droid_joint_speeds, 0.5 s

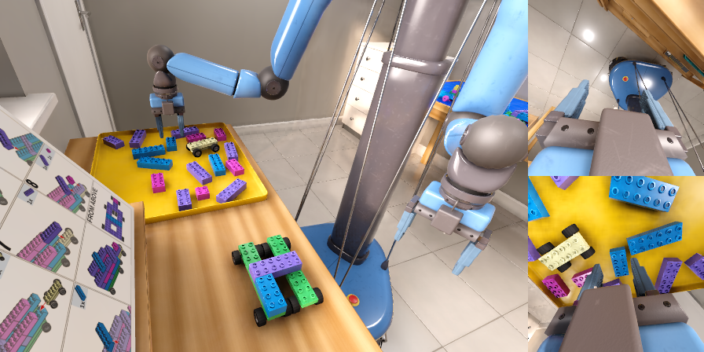R joints 42 11 94 0 -105 -106, 392 -500 64, 0 0 -100, 89 -45 0, 52. L joints 12 -20 132 0 -111 -12, 296 261 94, 0 0 -100, 0 -100 0, 94. Torso joints 664. Base. Camera 773 262 472, -61 -55 -57, -70 71 7

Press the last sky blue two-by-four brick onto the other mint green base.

[0.06, 0.04, -0.08, 0.00, 0.04, -0.06, 0.44, 0.00, 0.00, 0.00, 0.00, 0.00, 0.00, 0.00, 0.000, 0.000, 0.000, 0.000]
